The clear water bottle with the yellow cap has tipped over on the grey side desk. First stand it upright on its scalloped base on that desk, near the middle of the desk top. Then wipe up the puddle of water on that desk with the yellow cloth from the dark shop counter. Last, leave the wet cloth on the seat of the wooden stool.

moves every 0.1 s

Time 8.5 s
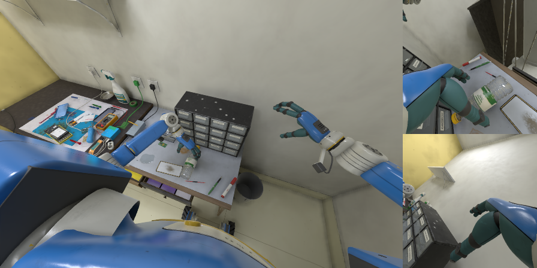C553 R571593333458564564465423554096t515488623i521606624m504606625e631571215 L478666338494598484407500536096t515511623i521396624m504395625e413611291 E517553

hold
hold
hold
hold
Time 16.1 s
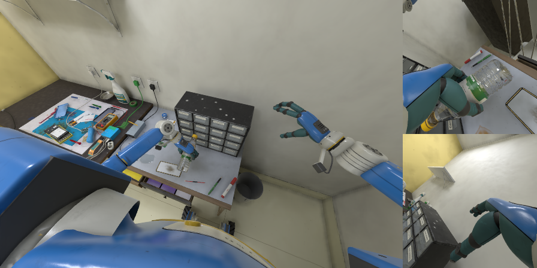C553 R571593333458564564465423554096t515488623i521606624m504606625e631571215 L478667338503600507406501535048t516487624i521423625m504425625e406613281 E517553

L485482515518498492500
L484484516519498492500
L485485515519499493500
L486490514518498493500e494504477
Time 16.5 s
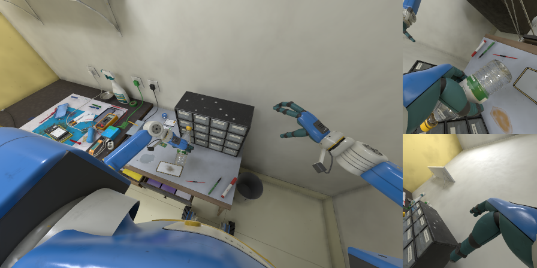C553 R571593333458564564465423554096t515488623i521606624m504606625e631571215 L473662345512595530406502533048t516487624i521423625m504425625e400612273 E517553

L487495513518498492500e497506476
L487500512518498492500
L487501512518498493500t500474495
L488502512518498493500
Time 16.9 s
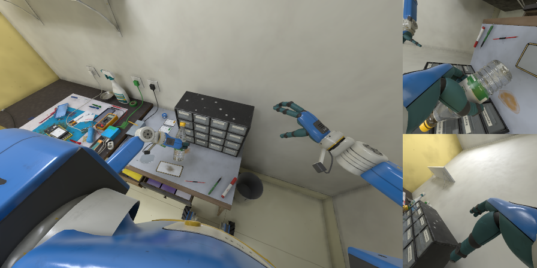C553 R571593333458564564465423554096t515488623i521606624m504606625e631571215 L467661352522580555405504531048t517487624i521423625m504425625e399614263 E517553

L489503512518499492500
L489503512518499492500
L489502511517498493500
L491501508513498495500
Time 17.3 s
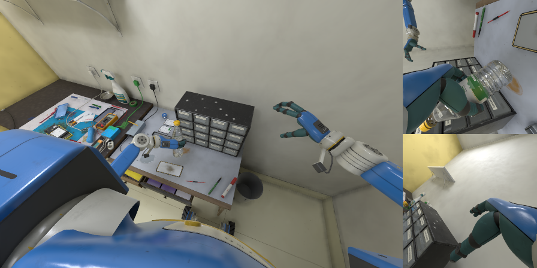C553 R571593333458564564465423554096t515488623i521606624m504606625e631571215 L463662358528562574405507530048t517487624i521423625m504425625e403618256 E517553

L494500505509499497500
Lt499474495
hold
hold
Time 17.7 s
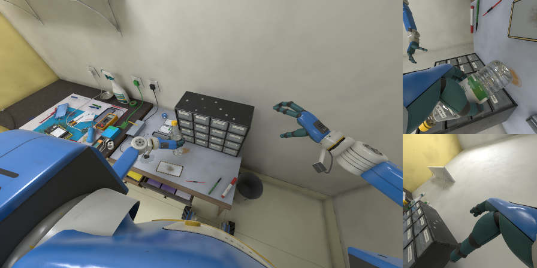C553 R571593334458564564465423554096t515488623i521606624m504606625e631571215 L462662360529555579405507530048t516487624i521423625m504425625e405620254 E517553

hold
hold
L500497498
hold
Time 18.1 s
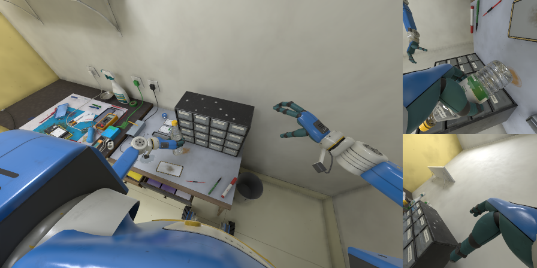C553 R571593334458564564465423554096t515488623i521606624m504606625e631571215 L462662360529555579405507530048t516487624i521423625m504425625e405620254 E517553

hold
Lt498474495
hold
hold
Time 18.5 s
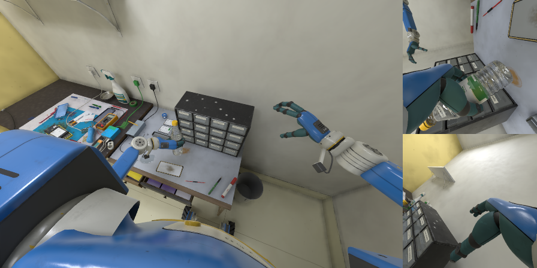C553 R571593333458564564465423554096t515488623i521606624m504606625e631571215 L462662360529555579405507530048t515487624i521423625m504425625e405620254 E517553

hold
L500496499
Re501501501 Le499503500
Re501502501 Le497505500
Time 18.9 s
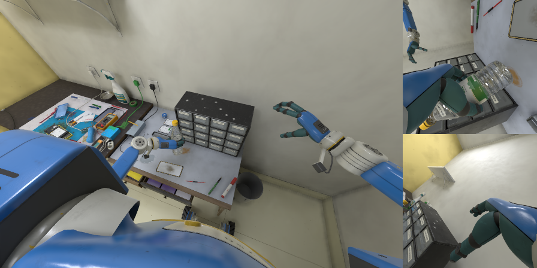C553 R571593333458564564465423554096t515488623i521606624m504606625e631570215 L462662360529555579405507530048t515487624i521423625m504425625e405620254 E517553

Re502502501 Le496507500
R500497498e502502501 Le495507500
R500497498e502502501 Le494509500
Re503503501 Le493511500
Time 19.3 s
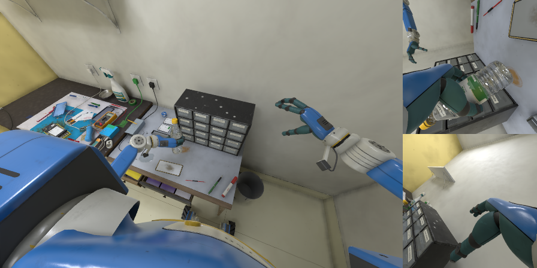C553 R571589333458564564465423554096t515488623i521606624m504606625e632567215 L462657360529555579405507530048t515487624i521423625m504425625e403619254 E517553

Re503503502 Le493512501
Re503503502 Le492512501
Re502504502 Le492513501
Re502505501 Le492515502
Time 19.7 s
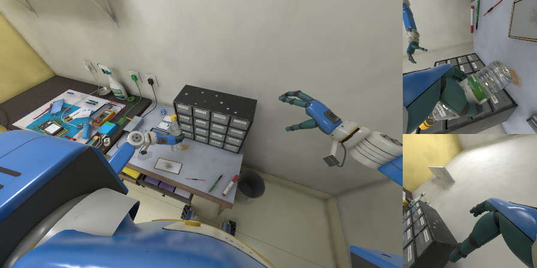C553 R571582333458564564465423554096t515488623i521606624m504606625e633561215 L462650360529555579405507530048t515487624i521423625m504425625e401617254 E517553

Re502504502 Le492516502
Re502503502 L500496498e492516503
Re501504501 Le492516503
Re501504501 Le492516504
